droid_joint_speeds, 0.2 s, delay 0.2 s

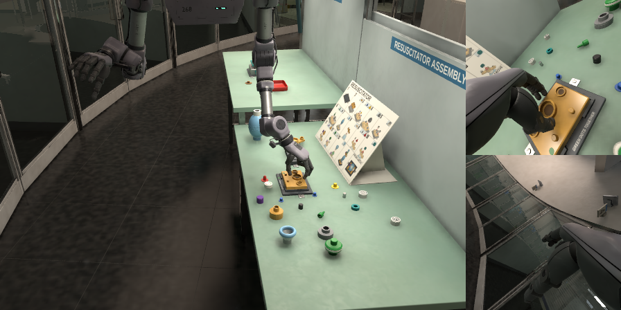R joints -20 14 135 -23 -36 16, 450 -343 546, 69 -31 -65, 71 12 69, 96, tips 15 -12 123, 26 105 124, 5 106 125, -16 106 122, -40 102 103. L joints -29 2 64 -64 -34 121, 163 353 52, 3 -1 -100, -43 -90 0, 48, tips 15 -15 124, 23 -78 125, 5 -79 125, -11 -40 66, -27 -38 59. Torso joints 718. Base. Camera 1662 25 916, -89 4 -45, 5 100 -2

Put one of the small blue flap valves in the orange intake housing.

[0.00, 0.00, 0.00, 0.00, 0.00, 0.00, 0.00, 0.000, 0.000, 0.000, 0.000, 0.000, 0.000, 0.000, 0.000, 0.000, 0.000, 0.000, 0.000, 0.000, 0.000, 0.000, -0.19, 0.08, 0.28, 0.04, 0.22, -0.45, 0.49, 0.000, 0.000, 0.000, 0.000, 0.000, 0.000, 0.000, 0.000, 0.000, 0.000, 0.000, 0.000, 0.000, 0.000, 0.000, 0.000, 0.000, 0.000, 0.00]
